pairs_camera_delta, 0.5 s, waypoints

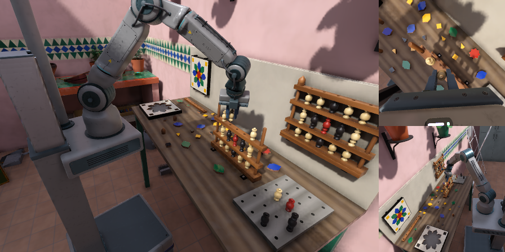R 180 -46 821, 6 67 74, 98 11 -18, 21. Base. Camera 564, 1 -88 -48

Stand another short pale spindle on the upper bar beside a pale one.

position x=+1 y=+5 z=+3 rotation rx=+0.0 ry=+0.2 rz=-0.1 grip=-21 | base forward=+0 left=+0 turn_left=+0.0
